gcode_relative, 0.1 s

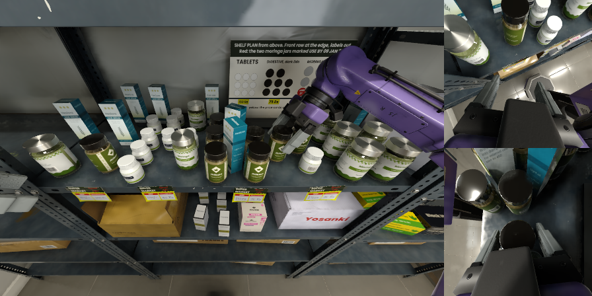R 487 -172 1288, -10 47 -88, 98 21 1, 76. L 302 397 1300, 44 -30 -85, -57 -82 0, 76. Base. Head 0 40. Camera 135 0 1552, 77 0 -64, 0 -100 0

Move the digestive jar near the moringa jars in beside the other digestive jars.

T1 G91 G1 X6.3 Y-12.7 Z3.8 A-0.7 B-0.5 C4.9 S75.6
